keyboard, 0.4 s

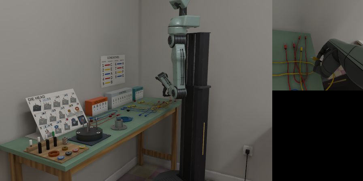R 301 481 2355, -14 95 27, 88 0 47, 0, tips 22 41 128, 25 67 130, 8 54 76, -14 52 67. Base. Camera 586, 0 18 98, 100 0 0

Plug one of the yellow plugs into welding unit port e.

> a15 r2 s39 q16 x1
